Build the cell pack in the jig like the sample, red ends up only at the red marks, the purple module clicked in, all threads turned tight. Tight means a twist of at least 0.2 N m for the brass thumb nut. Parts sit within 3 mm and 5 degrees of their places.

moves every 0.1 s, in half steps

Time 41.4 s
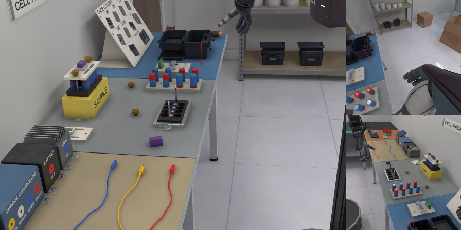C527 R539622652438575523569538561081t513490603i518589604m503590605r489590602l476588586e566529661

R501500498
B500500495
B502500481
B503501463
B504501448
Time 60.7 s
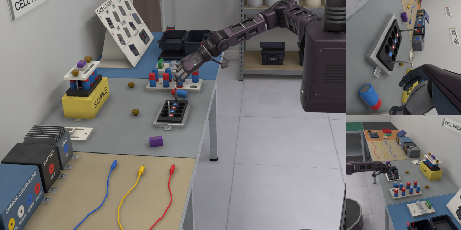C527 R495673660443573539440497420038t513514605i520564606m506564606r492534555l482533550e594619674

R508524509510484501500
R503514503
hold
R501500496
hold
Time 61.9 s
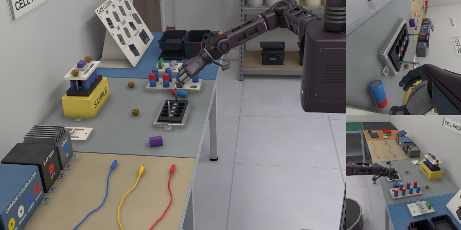C527 R496676661440571537447500415038t513514605i520564606m506564606r492534555l482533550e594619674

hold
R499518498
R499536498502500501500e484502499
R499548496
R499542496
R499538496
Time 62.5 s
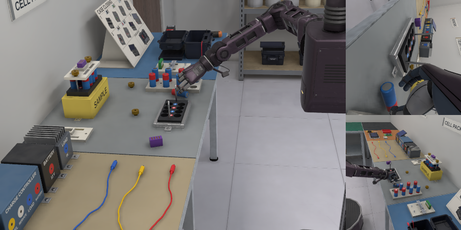C527 R495684661440570538447500415038t513514605i520564606m506564606r492534555l482533550e591620673

R501532496
R501520496
R501508496
hold
hold
Rt500506500i500494500m500494500
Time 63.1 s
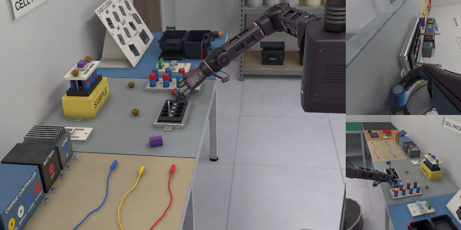C527 R495689661440570538447500415038t513514605i520564606m506564606r492534555l482533550e589622673

hold
Ri500494500m500494500
Rt500505500i500494500m500494500
Rt500504500i500494500m500494500
Rt500504500i500494500m500494500
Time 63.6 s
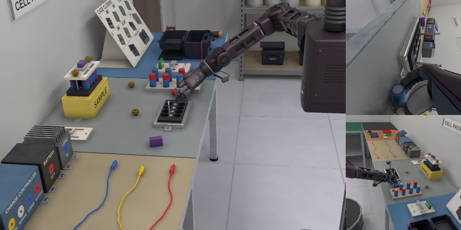C527 R495689661440570538447500415023t513520605i520555606m506555606r492534555l482533550e589622673

Rt500505499i500497499m500497499
Rt501517495i499493497m499493496r500500499l500500498
Rt503528489i498488495m499489494r500500497
Rt503530488i498486495m499487494l501500498
R501488496i498485495m499486494l501500498
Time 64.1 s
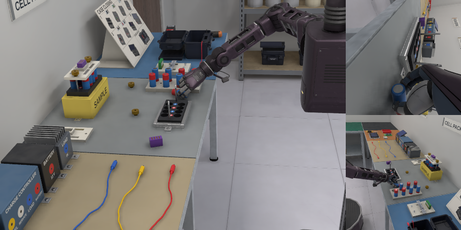C527 R495689661440570538447500415019t513523604i520555605m505554605r492534553l482533548e589622673

R499466496i498484495r499500498
R497454495498502499500r499500498l500500498
R494456494492506498500r500500498l500500498
R490466493484512497500
R484474491476516495500i497484494r500501498l500500498
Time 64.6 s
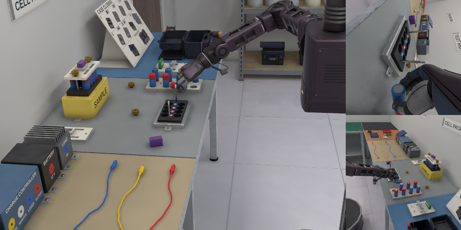C527 R494680660443574536442495418019t513523604i520554606m504554605r492534550l482533546e591620673

R480480490471520493500
R478484489469524493500
R477488487469524493500r500501498l500501499
R477490487468524494500
R476492489468524494500
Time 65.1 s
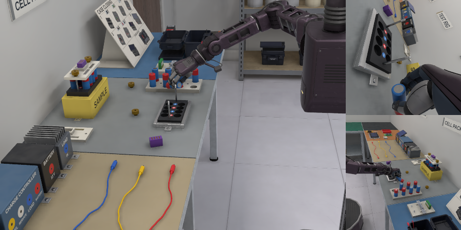C527 R489677658454585524427479435019t513523604i519555606m504554605r492536548l482534544e586619672

R476492489469524493500
R474492488469522493500t502528488r500501499l500501499
R474494488469522493500
R476494489468524494500e473494494
R476492489468524494500
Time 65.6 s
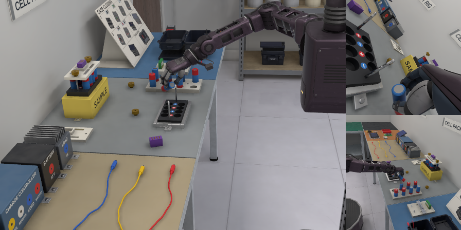C527 R483676655463592508415469457019t512523604i519555606m504554605r492536547l481535543e580620671

R476492490469524493500
R476494489469522493500
R476494489469524493500
R476494489468524494500
R478494491469524493500
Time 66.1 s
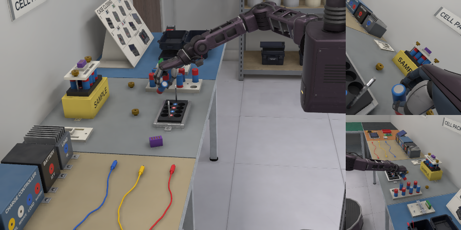C527 R477675652468594489407467484019t512523604i519554606m504554605r492536547l481535543e574619669

R478494489469522493500
R478494489469522493500
R476494489468524494500
R478496489468524494500
R478494489469524493500
